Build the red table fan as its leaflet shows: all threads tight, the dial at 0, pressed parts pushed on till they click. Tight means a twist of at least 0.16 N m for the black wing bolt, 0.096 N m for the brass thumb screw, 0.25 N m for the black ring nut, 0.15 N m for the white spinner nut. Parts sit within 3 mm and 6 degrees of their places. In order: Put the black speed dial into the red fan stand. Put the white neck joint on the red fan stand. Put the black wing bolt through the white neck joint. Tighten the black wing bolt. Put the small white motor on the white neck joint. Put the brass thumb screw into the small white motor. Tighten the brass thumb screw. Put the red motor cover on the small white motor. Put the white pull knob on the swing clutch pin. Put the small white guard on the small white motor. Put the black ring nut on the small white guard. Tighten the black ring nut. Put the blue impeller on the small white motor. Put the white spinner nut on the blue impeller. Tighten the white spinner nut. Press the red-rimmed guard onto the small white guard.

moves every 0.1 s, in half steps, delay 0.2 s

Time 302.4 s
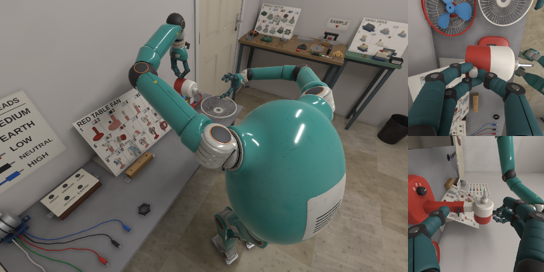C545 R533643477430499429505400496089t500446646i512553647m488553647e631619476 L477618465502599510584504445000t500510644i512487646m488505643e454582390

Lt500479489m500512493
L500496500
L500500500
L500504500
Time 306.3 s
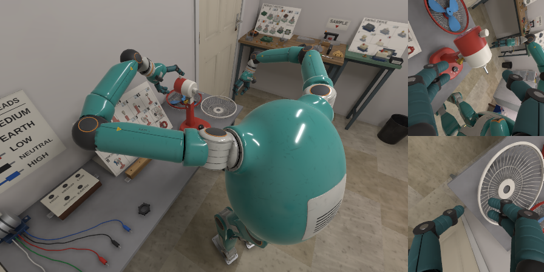C545 R564676519469594484417465456041t500470645i512529646m488528647e630597476 L471615440550565557569430519089t500554645i512447647m488447646e431592335

hold
R483526497499498498500t500503500i500497500m500497500
R468552494500498497500t500505499i500496499m500496499e463520510
R468560491t500502500i500498500m500498500 Le500494497
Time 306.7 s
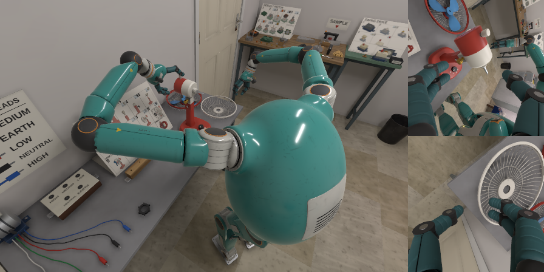C545 R563678519469594484418465455041t500471645i512529647m488528647e629598476 L471615440550565557569430518089t500554645i512447647m488447646e431592335

R478550494t500505499i500496499m500496499
R486536495t500499500i500500501m500500501
R491526494m500501500
R495516496t500498501
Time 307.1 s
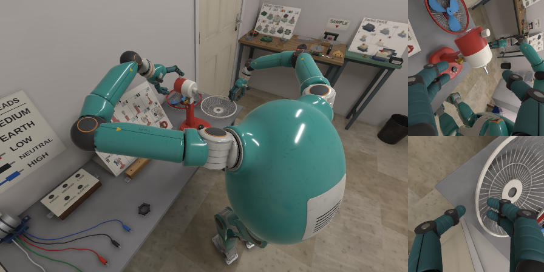C545 R558690517470594484417466455033t500474645i512525646m488525647e623603478 L471615440550565557569430519089t500554645i512447647m488447646e431592335

R496512498m500501500
R497506500
hold
hold
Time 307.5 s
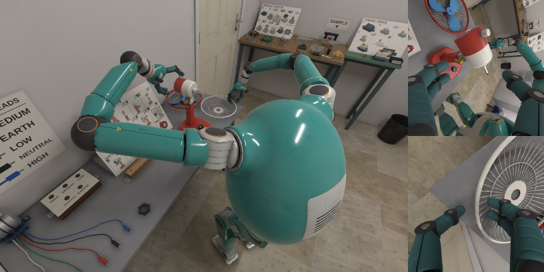C545 R557692517470594484417466455036t500473646i512526647m488526647e622604478 L471615440550565557569430519089t500554645i512447647m488447646e431592335

Rt500505500i500494500m500495500
hold
Rt500505500i500494500m500495500
Rt500505500i500494499m500495500
Rt500505500i500494499m500495500
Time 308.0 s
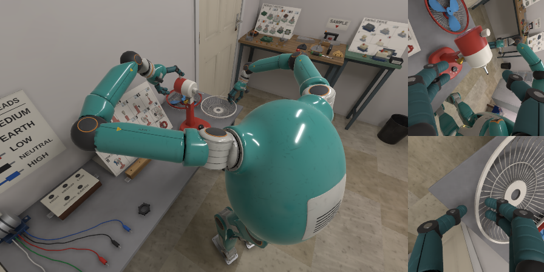C545 R557692517470594484417466455026t500478646i512520647m488521647e622604478 L471615440550565557569430518089t500554645i512447647m488447646e431592335

Rt500505500i500494500m500495500
Rt500505500i500495500m500495500
Rt500505500i500495500m500495500
Rt500505500i500495500m500495500
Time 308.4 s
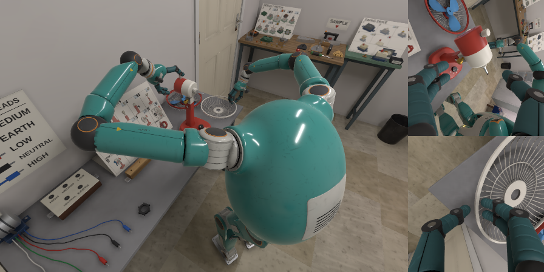C545 R557692517470594484417466455015t500483646i512515647m488516647e622604478 L471615440550565557569430518089t500554645i512447647m488447646e431592335

Rt500505500i500495500m500495500
Rt500505500i500495500m500495500
Rt500505500i500499500m500495500
Rt500505500m500495500
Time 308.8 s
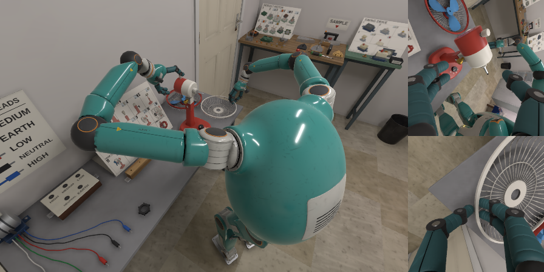C545 R557692517470594484417466455004t500489646i512510647m488511647e622604478 L471615440550565557569430518089t500554645i512447647m488447646e431592335

Rt500506497i500494498m500496498
Rt500516491i500485493m500487493
Rt500525483i500477488m500479488
R500494500t500527482i500477488m500478488
R500480500m500479489
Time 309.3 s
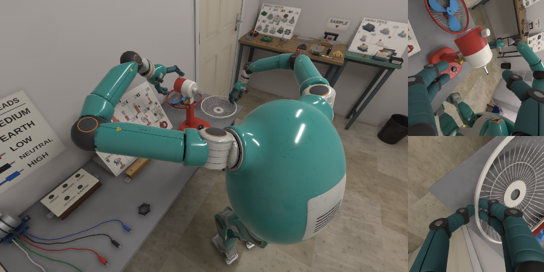C545 R557692517470594484417466455000t500492645i512507646m488508646e622604478 L471615440550565557569430518089t500554645i512447647m488447646e431592335

R500466500
R500454500
R500446500
R500442500
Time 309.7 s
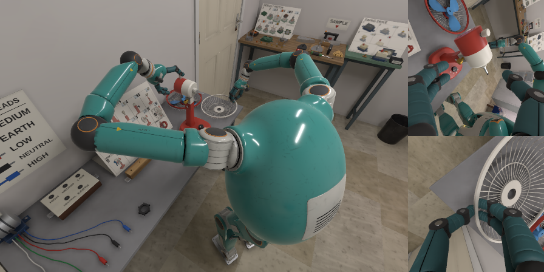C545 R557685517470594484417466455000t500493644i512507646m488508646e623601478 L471615441550565557569430518089t500554645i512447647m488447646e431592335

R500442500
R501440502
R500454500t500524485i500476487m500478488
R499478498
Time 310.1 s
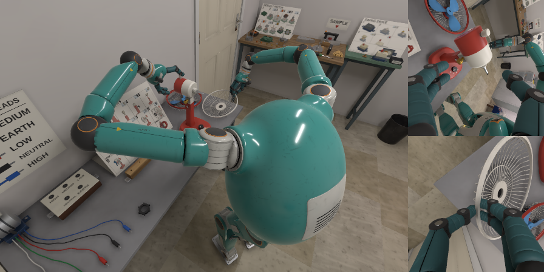C545 R557674517470594484417466455000t500494643i512508647m488509646e626594477 L471615441550565557569430518089t500554645i512447647m488447646e431592335

hold
hold
R500480500t500523486i500475486m500477487
R500462500
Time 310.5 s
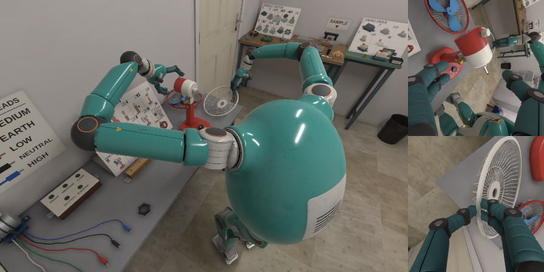C545 R557669517470594484417466455000t500495643i512508647m488509646e626593476 L471615441550565557569430519089t500554645i512447647m488447646e431592335

R500454500
R500456500
R498454501
R500454500
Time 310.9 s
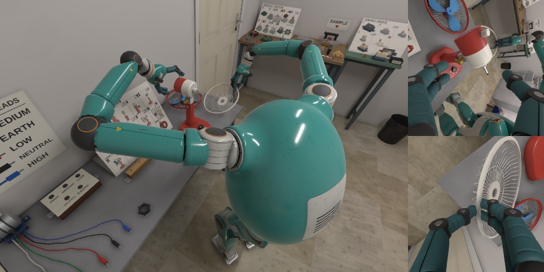C545 R557662517470594484417466455000t500495643i512508647m488509646e627589475 L471615440550565557569430518089t500554645i512447647m488447646e431592335

R500454500
R500458500
R500474500t500522487
R500492500
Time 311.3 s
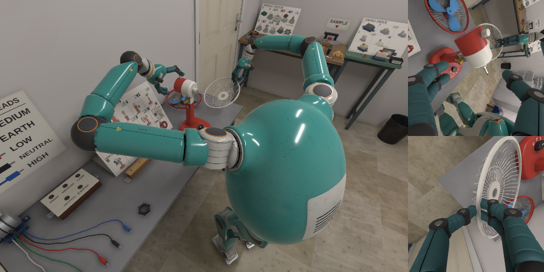C545 R557650517470594484417466455000t500495643i512508647m488509646e628585474 L471615440550565557569430518089t500554645i512447647m488447646e431592335

hold
hold
B499499500
B494496500
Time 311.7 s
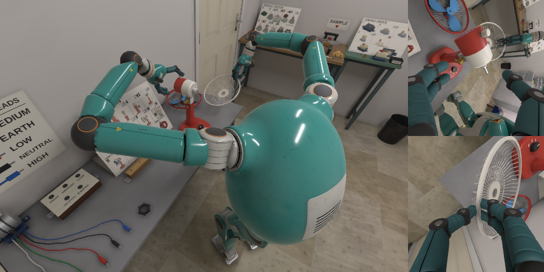C545 R557649517470594484417466455000t500494643i512508647m488509646e627585474 L471615441550565557569430519089t500554645i512447647m488447646e431592335

B483491499
B471485499
B460479498
Rt500522488i500474485m500476487 B452475498
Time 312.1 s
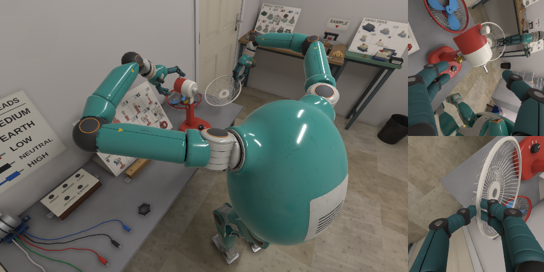C545 R563650513471594484417467455000t500494643i512508647m488509646e634585470 L477615437551565557569430518089t500554645i512447647m488447646e438592331

R504498499 B447473498
B446472498
B448473498
B453475498
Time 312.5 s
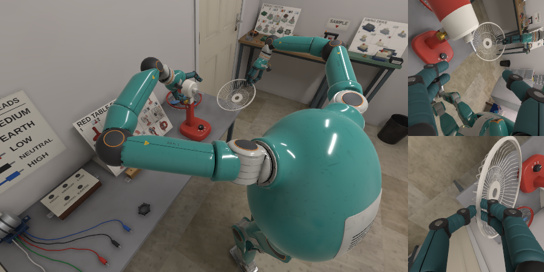C545 R586649499470594484417466456000t500494644i512508647m488508646e657585456 L500615424551565557569430518089t500554645i512447647m488447646e459592318

B460479498
B470484499
B481490499
B492496500
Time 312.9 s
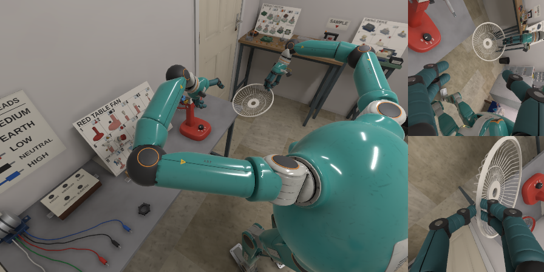C545 R604649489470594485417466456000t500494644i512508647m488509646e675585445 L517614414551565556570430517089t500554645i512447647m488447646e477592308

hold
hold
hold
hold
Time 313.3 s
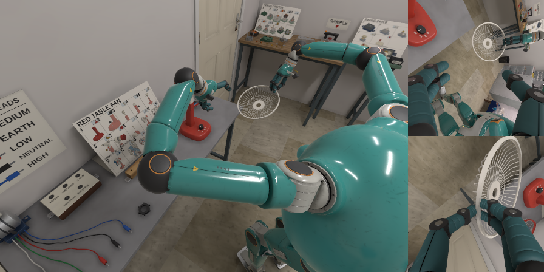C545 R606649487470594485417466456000t500494644i512508647m488508646e676585444 L520615412551565556569430518089t500554645i512447647m488447646e479592307

hold
hold
hold
hold
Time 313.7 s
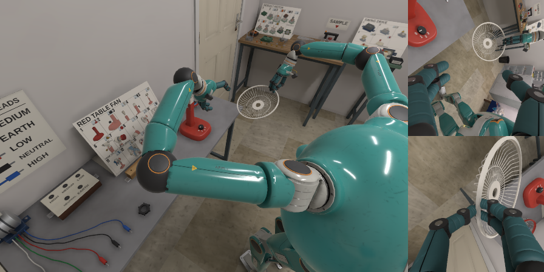C545 R606649487470594485417466456000t500494644i512508647m488508646e676585444 L520615412551565556569430518089t500554645i512447647m488447646e479592307

Rt500521488i500474484m500476486
R495496496503496500500 L490498497502496499500
R459478478518476504500 L445492489507474492500
R422458455533454508500 L395484478511450485500
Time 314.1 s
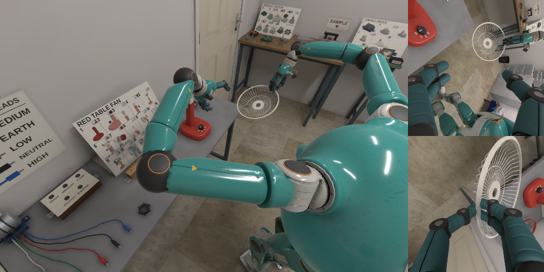C545 R606649487470594485417467455000t500494644i512508647m488508646e676585444 L519615412551565557569430518089t500554645i512447647m488447646e479592306

R407448444540446510500 L371480470514440482500
R405448445540444510500 L373480472516440481500
R408450449540444510500 L383482476517446483500
R408452449541444512500 L395486483515454484500
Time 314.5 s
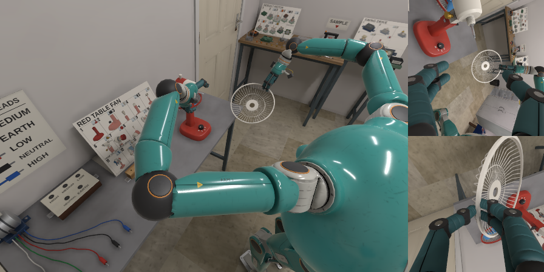C545 R584638476467594502448483416000t500494644i512508646m488509646e672579442 L490610407526551582544418536089t500554645i512447647m488447646e483587287

R408450449541444512500e460470492 L419488485513464488500
R408450449540444510500 L445492489511474492500
R408450449540444510500 L468496494506486495500
R409452450540444510500 L486498498503494498500
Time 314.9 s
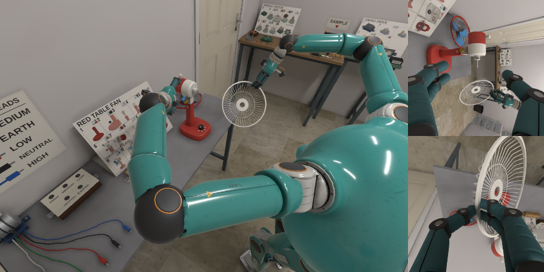C545 R566628466458590513484507402000t500494644i512507646m488509646e664573441 L474607405510542590528412537089t500554645i512447647m488447646e486583280

R409450450540444510500
R410452449540446510500 L500500500
R412454451538448512500
R417454454537448510500e452492488 L500500500
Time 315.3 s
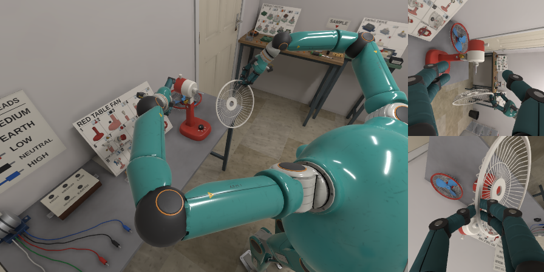C545 R543616454444580519528541413000t500494644i512507646m488509646e652570440 L472607405508540591526411537089t500554645i512447647m488447646e487583279

R427460462532456509500e458490486
R443468470526466508500
R463482480516476505500
R479488488510486503500
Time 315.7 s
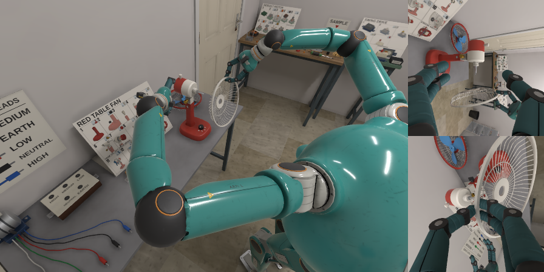C545 R528608446434573518549560437000t500494644i512507646m488508646e642568437 L472607405508540591526411537089t500554645i512447647m488447646e487583279

R490494497
R497498500501498502500
R502500499
Rt500521488m500475485
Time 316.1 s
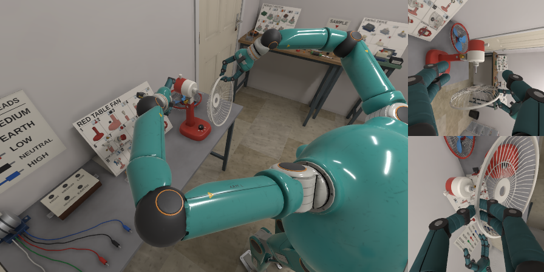C545 R526607445432572517551562441000t500493644i512507646m488508646e640569437 L472607405508540591526411537089t500554645i512447647m488447646e487583279

R498498501501502502500
R490498507505502506500
R483498510508504511500
R479498513508504514500
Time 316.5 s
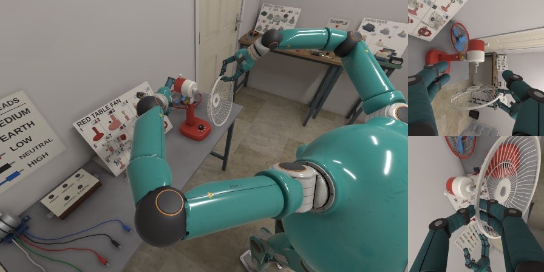C545 R524607446430569520548565442000t500493644i512507646m488508646e640569437 L472607405508540591526411537089t500554645i512447647m488447646e487583279

R479496513508504514500
R481498514511504515500
R481498511511504515500
R489498505
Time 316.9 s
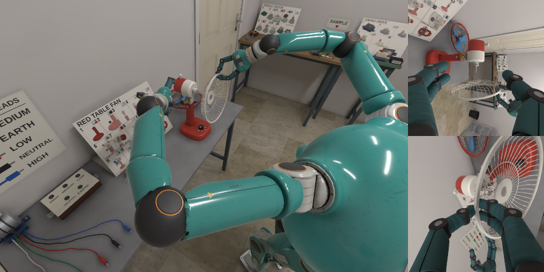C545 R520606449425560526540573445000t500493644i512507646m488508646e639569437 L472607405508540591526411537089t500554645i512447647m488447646e487583279

hold
hold
hold
R489500508502500503500
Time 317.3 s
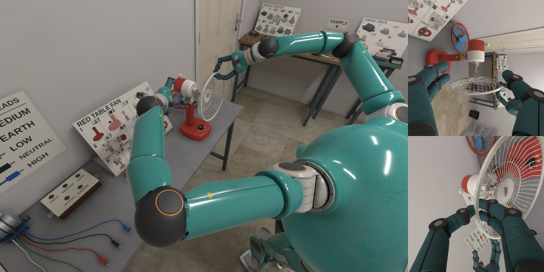C545 R519606450423557528537576447000t500493644i512506646m488508646e639570437 L472607405508540591526411537089t500554645i512447647m488447646e487583279

R476500515502500506500
R470502517502500506500
R470500517504500505500t500522488i500476486
R473500517504500505500
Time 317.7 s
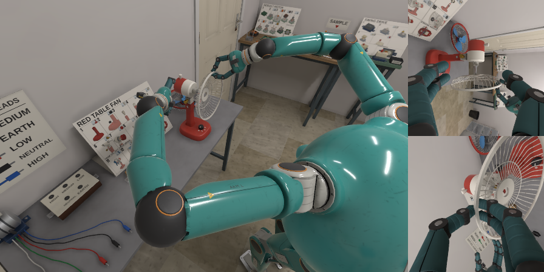C545 R515606452421555528535578448000t500493644i512506645m488508646e636572437 L472607405508540591526411537089t500554645i512447647m488447646e487583279

R475500516504500505500
R485500511
R495500504
hold
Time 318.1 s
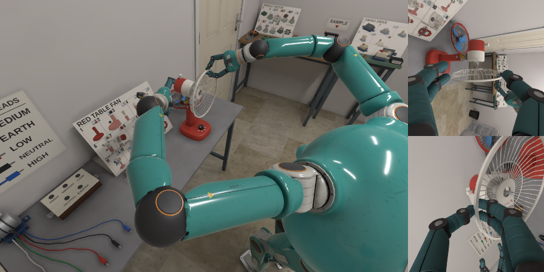C545 R509606456420552530533580449000t500493644i512506645m488508646e631574436 L472607405508540591526411537089t500554645i512447647m488447646e487583279

hold
R497502500501504504500
R493502500503506508500e495496496
R490502503
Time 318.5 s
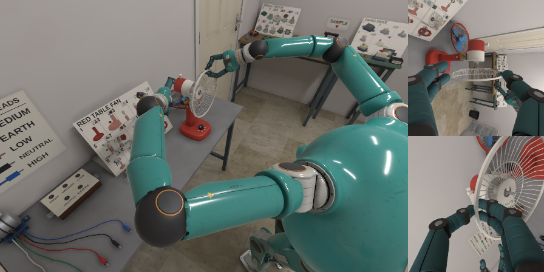C545 R509606456420551531531580449000t500493644i512506645m488508646e631574436 L472607405508540591526411537089t500554645i512447647m488447646e487583279

R491498504
R492502506
R491498504
hold
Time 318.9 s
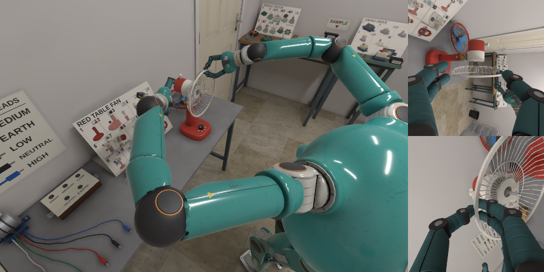C545 R507606457419549533529582450000t500493645i512506645m488508646e629574435 L472607405508540591526411537089t500554645i512447647m488447646e487583279

R498500501i500477487
hold
hold
R505502496502502503500
R511502492505504506500
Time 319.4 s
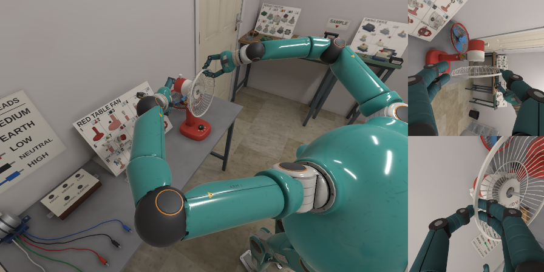C545 R507606457419549533529582450000t500492645i512506645m488507645e629574435 L472607405508540591526411537089t500554645i512447647m488447646e487583279

R513502491506504508500
R514502492506502508500e516496505
Re511500505
R502498499
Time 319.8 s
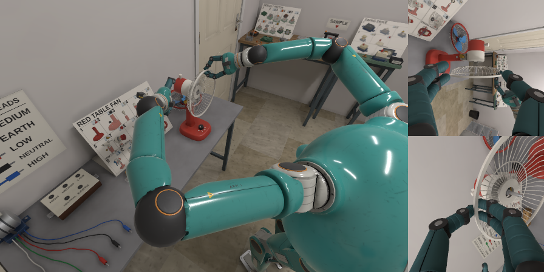C545 R509606456418544536524585452000t500492645i512506645m488507645e632574436 L472607405508540591526411537089t500554645i512447647m488447646e487583279

hold
hold
R502498499
R503496498
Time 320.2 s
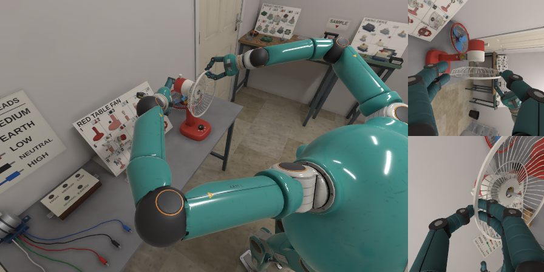C545 R509606455417543536523585453000t500492645i512506645m488507645e632574437 L472607405508540591526411537089t500554645i512447647m488447646e487583279

hold
R502496499
hold
hold
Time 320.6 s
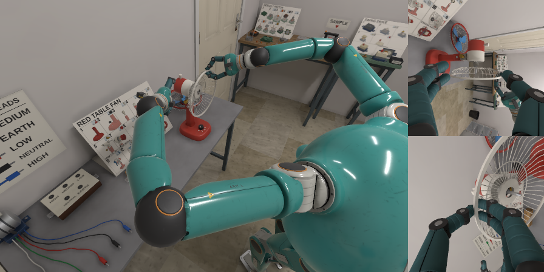C545 R510606455417543536523585453000t500492645i512506645m488507645e633574437 L472607405508540591526411537089t500554645i512447647m488447646e487583279

hold
R497500502497500500500
R494502505
R493502508499500498500
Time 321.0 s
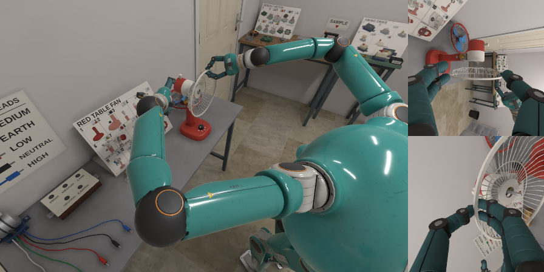C545 R509606455417543536523585452000t500492645i512506645m488507645e633574436 L472607405508540591526411537089t500554645i512447647m488447646e487583279

R495502506
R495498504
R497498500t500523487i500478488
R499498498
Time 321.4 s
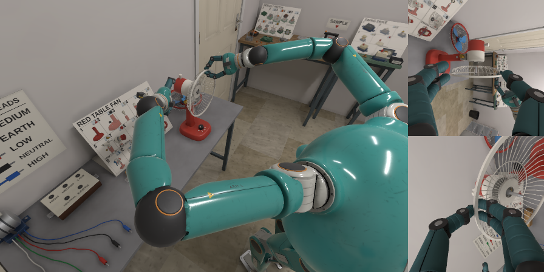C545 R508606456418544536524584452000t500492645i512506645m488507645e631574436 L472607405508540591526411537089t500554645i512447647m488447646e487583279

R499498498
R499500498
R500502500
hold
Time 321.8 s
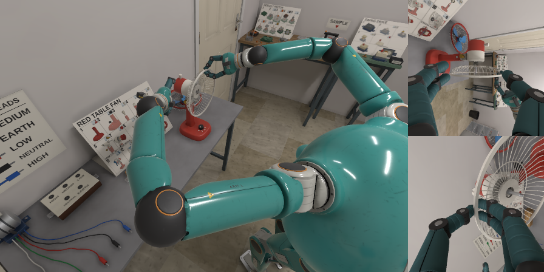C545 R508606456418544536524584452000t500492645i512506645m488507645e631574436 L472607405508540591526411537089t500554645i512447647m488447646e487583279

R500502503
R501500504
R500498503
R498498501
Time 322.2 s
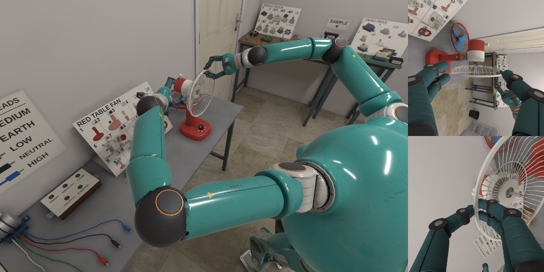C545 R508606457418544536524584452000t500492645i512506646m488507645e631575436 L472607405508540591526411537089t500554645i512447647m488447646e487583279

R494498499
hold
R496500501
hold
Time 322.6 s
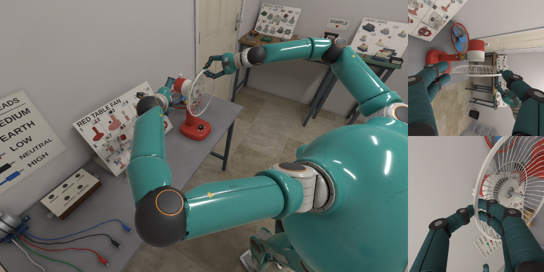C545 R507606457418544536524584452000t500492645i512506645m488507645e630575436 L472607405508540591526411537089t500554645i512447647m488447646e487583279

hold
hold
R497498502
R492498506
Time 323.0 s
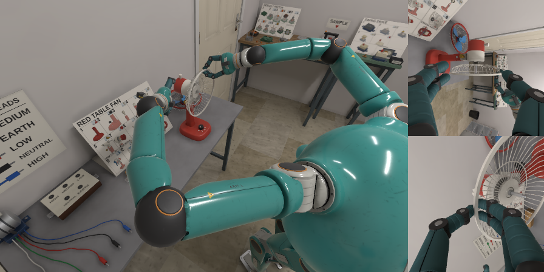C545 R507606457418544536524584452000t500492645i512506645m488507645e630575436 L472607405508540591526411537089t500554645i512447647m488447646e487583279

R490500507
R490500507e490494493
R492500506e492494493
R494498505e493502498
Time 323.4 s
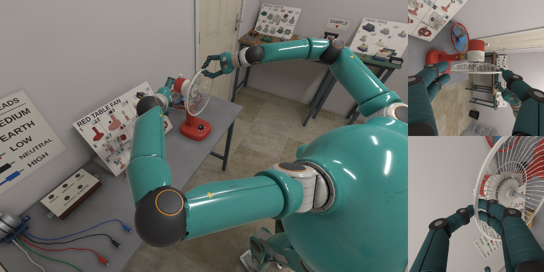C545 R505606458418544536524584452000t500492645i512506645m488507645e628575435 L472607405508540591526411537089t500554645i512447647m488447646e487583279

R494500505
R494500505
R497500502
hold
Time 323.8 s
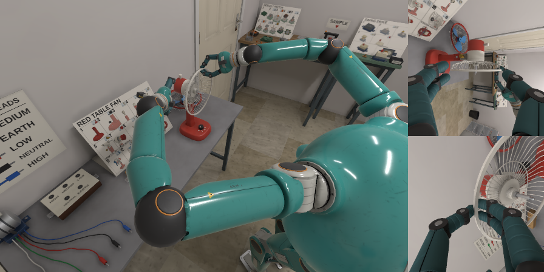C545 R503606459418544536524584452000t500492645i512506645m488507645e626575434 L472607405508540591526411537089t500554645i512447647m488447646e487583279

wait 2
R498500501t500513494i500489495m500487494
Rt500501500i500499500m500499500
Rt500499500i500501500m500501500
Rt500498500i500503500m500503500
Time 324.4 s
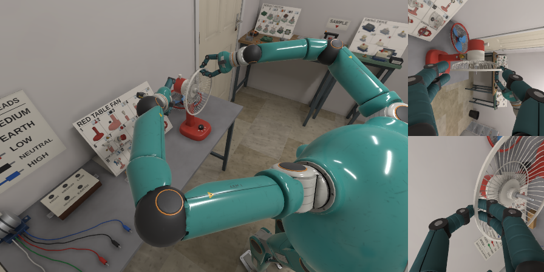C545 R503606460418544536524584452000t500492645i512506646m488508646e626575434 L472607405508540591526411537089t500554645i512447647m488447646e487583279

Rt500497499i500503499m500503499
Rt500492500i500509500m500508500
Rt500483500i500516501m500516501
Rt500486500i500515501
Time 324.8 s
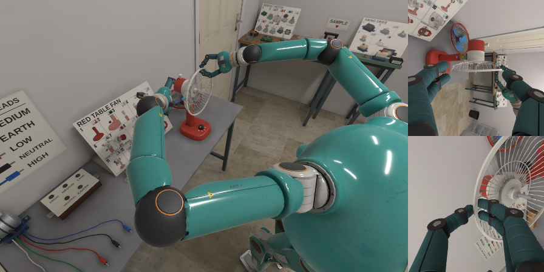C545 R503606460418544536524584452004t500489645i512509646m488511646e626575434 L472607405508540591526411537089t500554645i512447647m488447646e487583279

Rt500491500m500509500
hold
Rm500501500
hold
